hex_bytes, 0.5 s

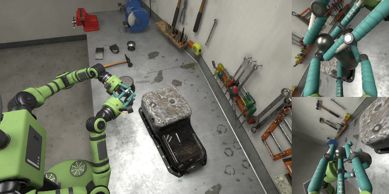R -54 751 546, 53 16 84, 69 49 -53, 30. L -44 808 545, 77 26 -58, -63 19 -75, 64. Camera 1042, 3 82 57, 100 -4 0

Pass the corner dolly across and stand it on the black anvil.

7FF7FF800800800800CB17FD7FC7F98048007FBC45
